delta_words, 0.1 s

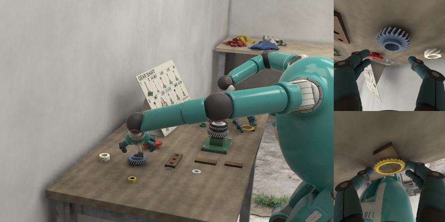R 408 746 2022, 47 81 -35, 69 -9 72, 73, tips 0 -46 145, 12 44 146, -12 45 147. L -89 704 1624, -1 71 71, -98 11 -13, 85, tips 0 52 146, 12 -50 147, -12 -51 147. Camera 766, 1 32 95, 100 -3 0

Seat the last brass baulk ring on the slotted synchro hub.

R down 1 away 1 tipaway 0 close 9t500505500i500495500m500495500 L right 0 open 1t500501500i500500500m500500500
